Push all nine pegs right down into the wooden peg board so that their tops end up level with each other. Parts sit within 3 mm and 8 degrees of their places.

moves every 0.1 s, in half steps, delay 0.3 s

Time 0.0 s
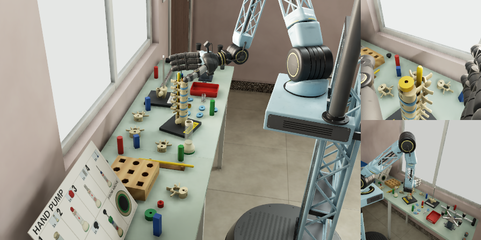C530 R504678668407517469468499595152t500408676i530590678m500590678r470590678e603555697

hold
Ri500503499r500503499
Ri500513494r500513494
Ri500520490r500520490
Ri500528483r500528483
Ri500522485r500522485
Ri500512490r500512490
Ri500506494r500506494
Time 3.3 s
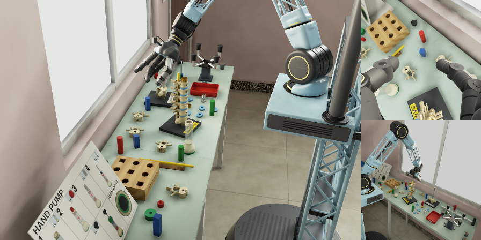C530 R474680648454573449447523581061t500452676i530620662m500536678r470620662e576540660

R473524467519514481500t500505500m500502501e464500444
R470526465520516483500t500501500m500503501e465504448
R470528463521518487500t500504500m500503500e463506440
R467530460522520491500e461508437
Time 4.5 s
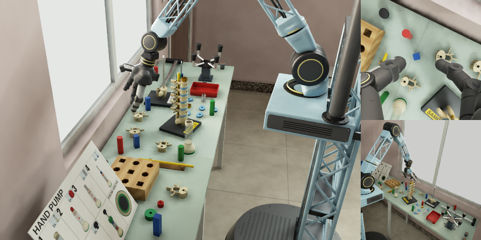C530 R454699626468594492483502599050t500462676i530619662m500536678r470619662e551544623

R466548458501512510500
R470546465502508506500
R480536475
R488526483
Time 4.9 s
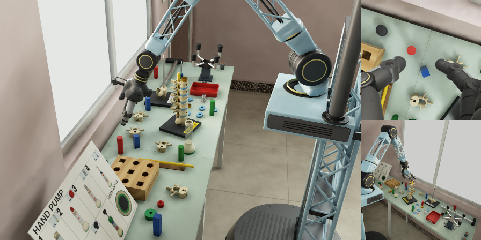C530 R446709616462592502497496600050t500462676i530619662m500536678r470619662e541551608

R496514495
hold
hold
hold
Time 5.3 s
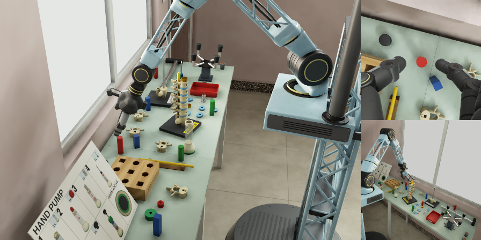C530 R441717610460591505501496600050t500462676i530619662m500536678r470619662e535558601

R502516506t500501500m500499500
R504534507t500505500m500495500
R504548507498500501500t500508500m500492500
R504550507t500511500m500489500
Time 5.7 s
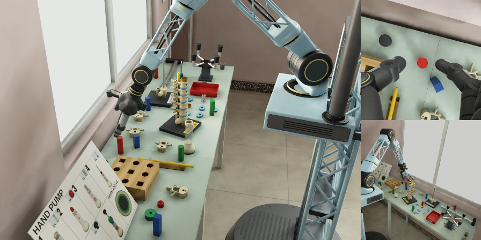C530 R441717610460591505501495600050t500462676i530619662m500536678r470619662e535558600

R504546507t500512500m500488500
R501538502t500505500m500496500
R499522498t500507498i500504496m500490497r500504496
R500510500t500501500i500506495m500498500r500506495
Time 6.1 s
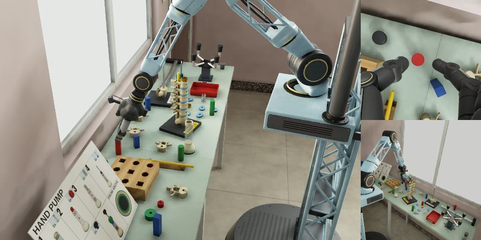C530 R442726611460591504501496600037t500469676i530619662m500529678r470619662e530563604

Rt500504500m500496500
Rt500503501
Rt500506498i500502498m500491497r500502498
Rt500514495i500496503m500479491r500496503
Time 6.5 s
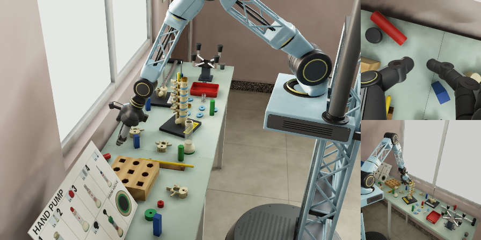C530 R442732611459591504501496600019t500476675i530619662m500519677r470619662e527567605

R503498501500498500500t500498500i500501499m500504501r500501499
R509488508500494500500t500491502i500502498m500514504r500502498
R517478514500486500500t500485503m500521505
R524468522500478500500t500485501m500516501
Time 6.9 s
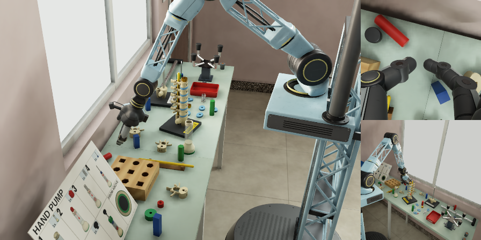C530 R442732611459591504501496600005t500482674i530623659m500511675r470623659e527567605

R529466527500470500500t500486500m500513500
R532470530500468500500t500490500m500509500
R537478530499468498500
R538490528499470498500
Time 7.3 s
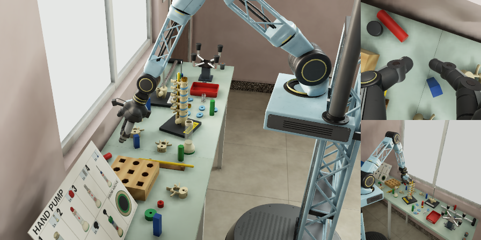C530 R445728614459591500492496600031t500472676i530624657m500526678r470624657e530563613

R541504529499470498500
R535518525498476501500
R524528518498486501500
R513524508497494499500
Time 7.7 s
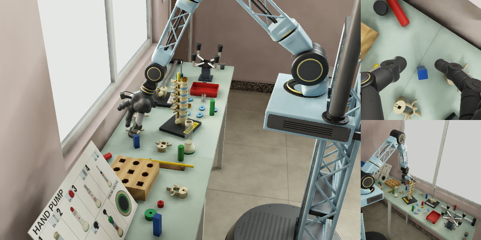C530 R452723620460591492469495595048t500463676i530625657m500535678r470625657e536558633

hold
R503502503
R503500501500500500500
hold
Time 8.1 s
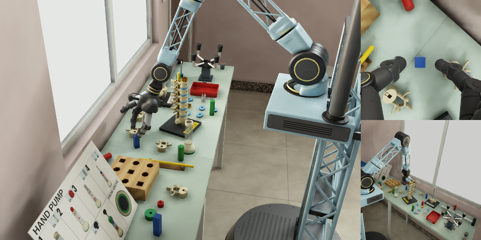C530 R458727623462591486458496591049t500463676i530625657m500535678r470625657e538561646

R497506499t500504500m500496500
R498514501t500507500m500493500
R498524501500498500500t500510500m500490500
R498530501t500512500m500489500
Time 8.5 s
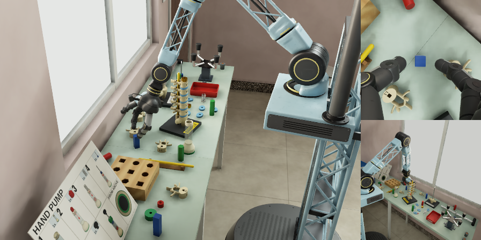C530 R458728624462591486458496591049t500463676i530625657m500535678r470625657e538562646

R500530500t500512500m500488500
R500526500t500501500m500498500
R500516500t500507498i500497503m500489496r500497503
R500510500t500515494i500493506m500477490r500493506
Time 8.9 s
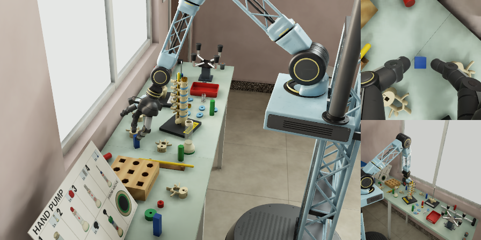C530 R458732624462591486457496590031t500471676i530625657m500526678r470625657e535565647

Rt500524490i500493506m500466483r500493506
Ri500492506r500492506
Ri500492506m500468484r500492506
Ri500492506r500492506
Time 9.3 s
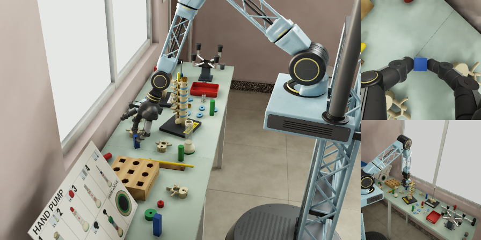C530 R458736624462591486457496590017t500478675i530622659m500518677r470622659e532568648

Ri500492505r500492505
R500492500i500492505r500492505
R501478497i500492505r500492505
R500458485500504500500i500492505r500492505
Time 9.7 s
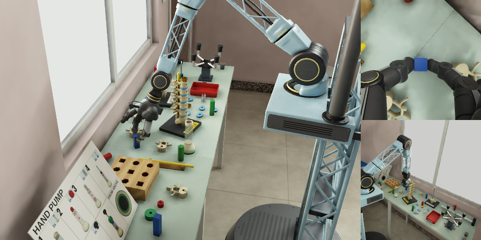C530 R458736623462591486457496590015t500479675i530613667m500518676r470613667e532568648

R497442471500510500500i500492504r500492504
R496438459500518500500
R496446453500522500500
R494454454500522500500i500496501r500496501
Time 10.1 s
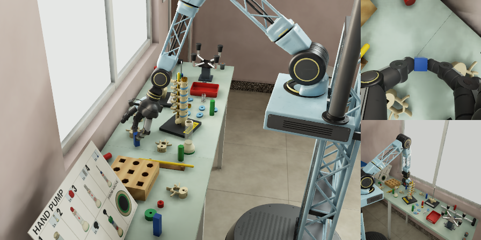C530 R458732622462591486458496591015t500479675i530603673m500518676r470603673e535565646

R492460454502522499500
R493466458502522499500
R493468456500522500500
R494470460500522500500
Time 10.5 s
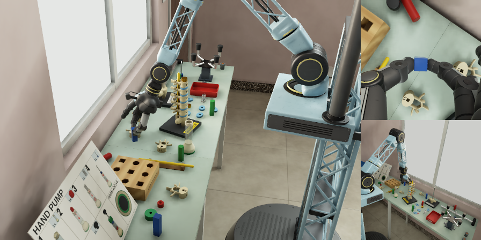C530 R457720613460591491471497596015t500479675i530597675m500518676r470597675e539555628

R492470461502522499500
R489472459502522499500e521492406
R489472457500522500500
R486474456500524500500
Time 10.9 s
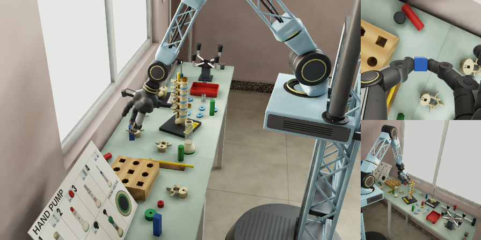C530 R455713605459591498487497599015t500479675i530594676m500518676r470594676e543550609

R485474450502522499500
R485482446502522499500e518510411
R485496440500524500500e514520410
R487512431500526500500e506534404
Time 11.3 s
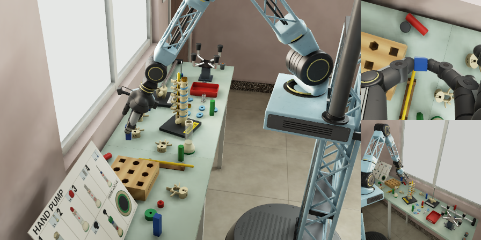C530 R453708596460591504504497600015t500479675i530594676m500518676r470594676e547549590

R489526438502520499500e498536421
R493530464503510501500e493530450
R498520492e493518477
R501508497
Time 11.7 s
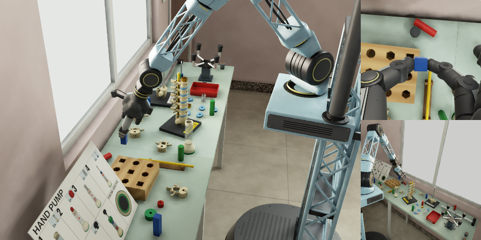C530 R450706584462592511521497598015t500479675i530594676m500518676r470594676e549553572

hold
hold
hold
hold
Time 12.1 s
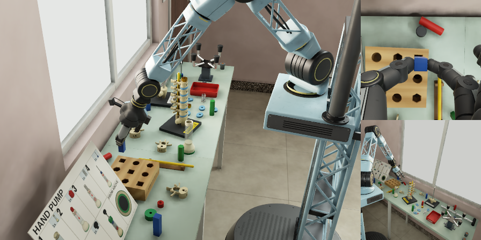C530 R449711579462591514525496597015t500479675i530594676m500518676r470594676e548557565

R511498496
R526496490
R548494481
R563494474
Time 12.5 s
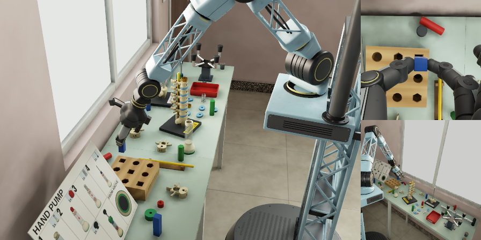C530 R449711579462591514525496597015t500479675i530594676m500518676r470594676e548557565

R571494472
R568494470
R554496477
R535498485
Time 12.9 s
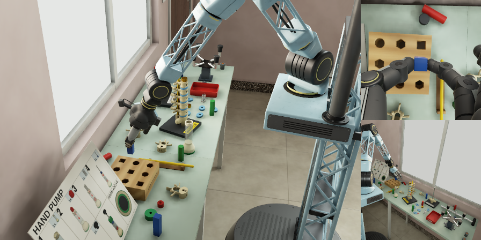C530 R460710574462591514525496597015t500479675i530594676m500518676r470594676e555554561

R515500493
R504500499
hold
R500498500
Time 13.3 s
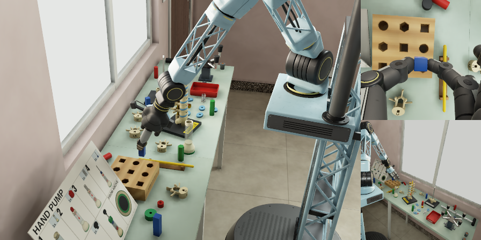C530 R469709570462591514525496597015t500479675i530594676m500518676r470594676e563551556

hold
hold
R487500506
R473502513
R450502522
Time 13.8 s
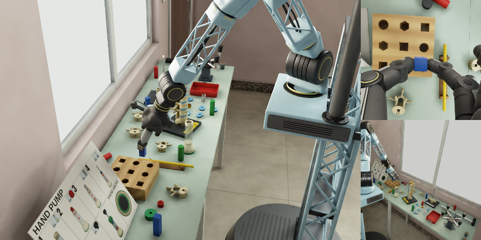C530 R470709570462591514525496597015t500479675i530594676m500518676r470594676e563550556

R436502528500502500500
R428502531
R432502530
R446500523
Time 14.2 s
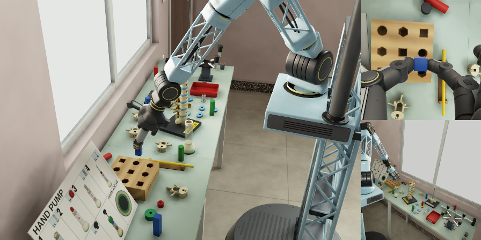C530 R464709572462591514525496597015t500479675i530594676m500518676r470594676e559552558

R465500515
R483500507
hold
hold
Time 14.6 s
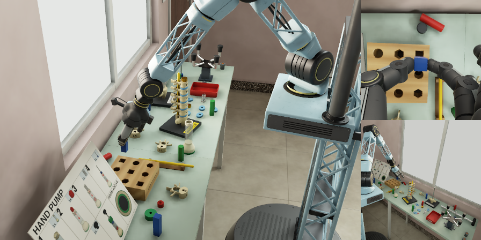C530 R450710578462591514526495596015t500479675i530594676m500518676r470594676e550556563

hold
R499516498
R499534498500502500500
R500548500
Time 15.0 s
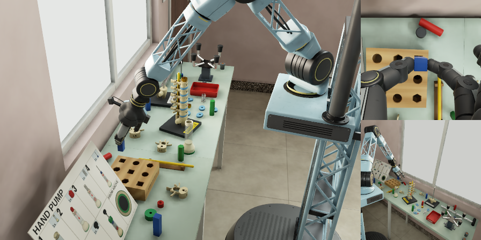C530 R448710579462591514526496596015t500479675i530594676m500518676r470594676e549557564

R500550500501500502500
R501540502
R502526499
R502518499
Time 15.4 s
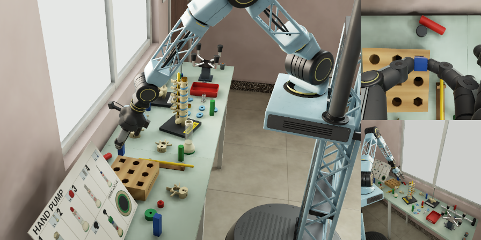C530 R448716579462591515527496596015t500479675i530594676m500518676r470594676e546561562

R501520502
R498524501
R500528500
R502528499
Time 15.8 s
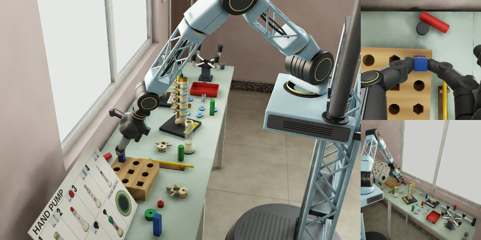C530 R448723579461591515527496596015t500479675i530594676m500518676r470594676e543565560

R500524500
R500514500
hold
hold
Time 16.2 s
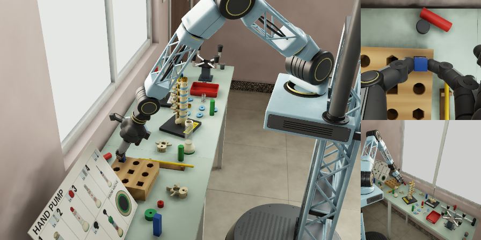C530 R448727579461591515527496596015t500479675i530594676m500518676r470594676e540568560

R500504500t500511496m500483494
R500500500t500499500m500499500
R500494500m500501500
R498486501
R497478503t500500499
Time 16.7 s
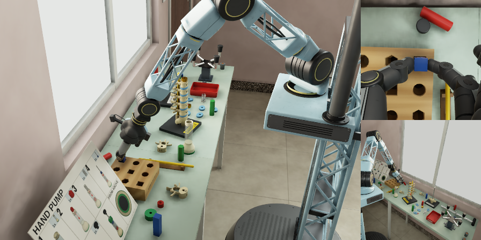C530 R448728579461591515527496596016t500479675i530594676m500518676r470594676e540569559

R497474505t500499500i500502499m500500499r500502499
R490470509499502498500t500495500i500504498m500505500r500504498e507482515
R481468514499504498500t500490501i500514493m500510501r500514493e502484520
R471472522499510498500t500487501i500522488m500513501r500522488e493494519
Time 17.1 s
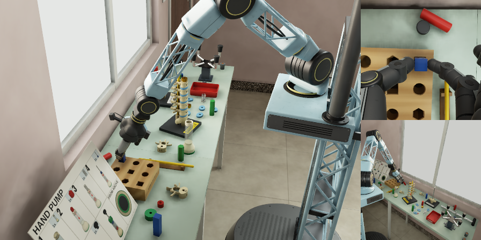C530 R447726579461591515526496596020t500477675i530594676m500520677r470594676e541567560

R463484528499516496500t500486501i500520488m500514501r500520488e483510514
R458496532496522495500t500486501i500515490m500513501r500515490
R454504533496524495500t500486500i500509493m500513500r500509493
R457510530496524495500t500487500i500506495m500512500r500506495
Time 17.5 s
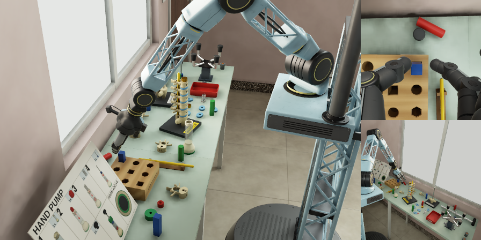C530 R444719582463591516530496595035t500470675i530607670m500528677r470607670e541564564

R460518527496526495500t500487500i500503497m500512500r500503497
R460528527496526495500t500487500m500512500
R461532523494524495500t500489500i500503497m500511500r500503497
R468536518495520497500m500507500
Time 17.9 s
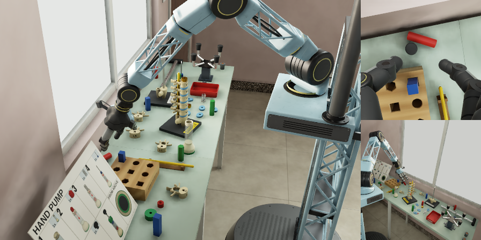C530 R435720588470593519546497589066t500454676i530623658m500544678r470623658e535570565

R476536516497518497500
R486532509497512499500
R493524504
R497512503
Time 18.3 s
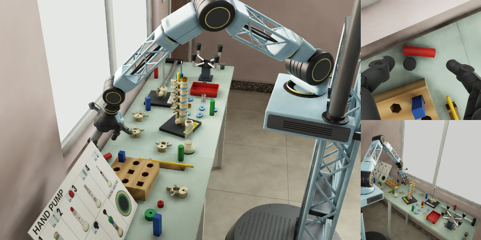C530 R427726593477595521561497579091t500442676i530622660m500556678r470622660e527581566

hold
hold
R503500501
R503502501
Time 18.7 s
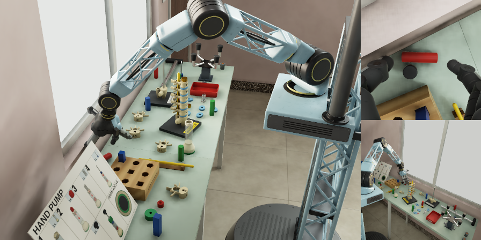C530 R425732595479595521565498576093t500441676i530622659m500557678r470622659e524586567

R502516499
R500530500
R501540502
R501540502
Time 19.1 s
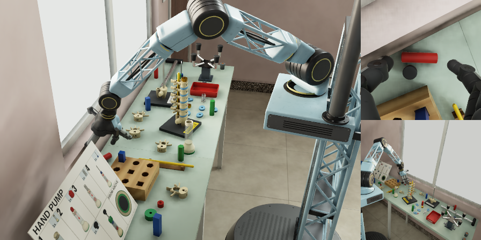C530 R425732595478595521565498576093t500440676i530622659m500557678r470622659e524586567

R502538499
R502534499
R500526500
R500516500
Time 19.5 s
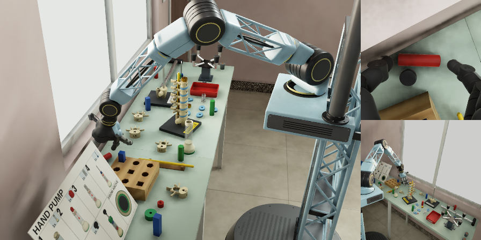C530 R425741595479595521565498576093t500440676i530622659m500557678r470622659e521591566

R500508500
hold
R500500500
hold
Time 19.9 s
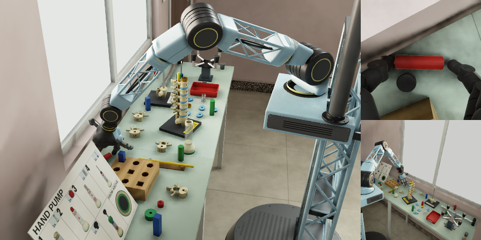C530 R426746595478595521565498576093t500441676i530622659m500557678r470622659e520595566

Rt500502500i500502498m500498500r500502498
Rt500505500m500495500
hold
Ri500503497m500495500r500503497
Rt500503500m500495500
Rt500504500
Rt500505500
